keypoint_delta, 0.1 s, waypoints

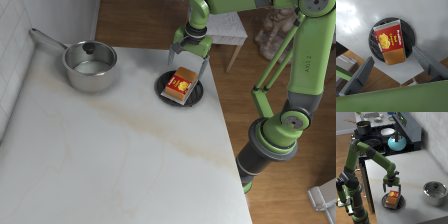R 142 567 624, 0 100 0, -90 0 44, 104. Camera 1595, 11 79 60, 99 -14 0

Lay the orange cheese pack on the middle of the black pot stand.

R499482500502500500502501500
